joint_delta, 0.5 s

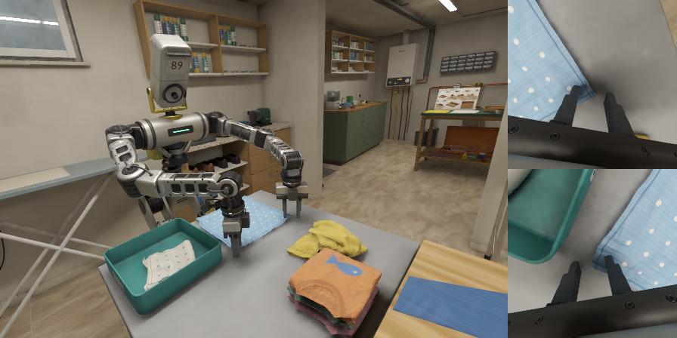R joints 72 15 -73 55 70 -89 -5, 567 -119 17, -1 1 -100, -67 74 1, 36. L joints 74 16 -77 50 74 -87 -14, 579 140 18, -2 -1 -100, 73 68 -2, 37. Torso joints 340. Base. Camera 1044 -481 460, -69 66 -31, 71 70 -7

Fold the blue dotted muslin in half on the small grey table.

R494497501495500504498490 L493498499502496505508489 B500500500
